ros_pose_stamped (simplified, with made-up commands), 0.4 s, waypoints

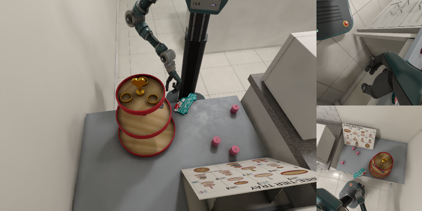R 253 -100 731, 60 -23 -76, -22 87 -44, 30, tips 14 24 124, 23 69 125, 7 69 125, -10 40 66, -21 39 59. Base. Camera 967 23 1579, -56 -16 -81, -25 97 -3
pose: {position: {x: 0.2529, y: -0.1002, z: 0.7313}, orientation: {x: -0.177, y: 0.922, z: -0.181, w: 0.293}}
gripper: {position: 0.0296}
thumb: {thumb_x: 0.0144, thumb_y: 0.0244, thumb_z: 0.1242}
index: {index_x: 0.0233, index_y: 0.0692, index_z: 0.1251}
middle: {middle_x: 0.0065, middle_y: 0.0689, middle_z: 0.1247}
ring: {ring_x: -0.0097, ring_y: 0.0404, ring_z: 0.0659}
little: {little_x: -0.0214, little_y: 0.0390, little_z: 0.0593}
base: {forward: 0.0000, left: 0.0000, turn_left: 0.000}

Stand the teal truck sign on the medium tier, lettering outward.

pose: {position: {x: 0.2321, y: -0.0456, z: 0.7218}, orientation: {x: -0.356, y: 0.783, z: -0.251, w: 0.444}}
thumb: {thumb_x: 0.0146, thumb_y: 0.0243, thumb_z: 0.1242}
index: {index_x: 0.0233, index_y: 0.0688, index_z: 0.1251}
middle: {middle_x: 0.0065, middle_y: 0.0685, middle_z: 0.1247}
ring: {ring_x: -0.0097, ring_y: 0.0405, ring_z: 0.0654}
little: {little_x: -0.0212, little_y: 0.0390, little_z: 0.0594}
